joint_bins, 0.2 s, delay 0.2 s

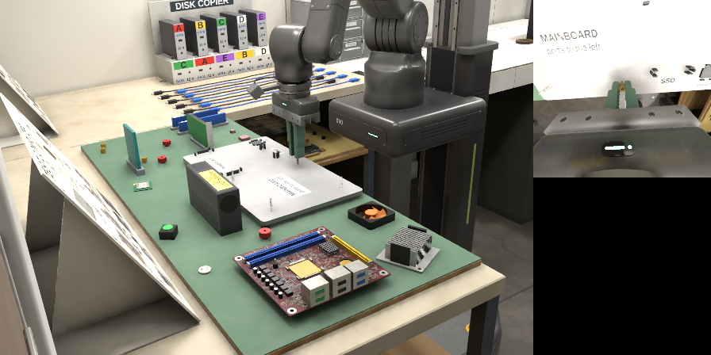R joints -24 39 117 0 24 24, 392 75 57, 0 0 -100, 0 -100 0, 10. Torso joints 483. Base. Camera 966 997 483, -43 -80 -41, -87 50 -6

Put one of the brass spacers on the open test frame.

128 131 128 128 125 128 0 128 128 128 128
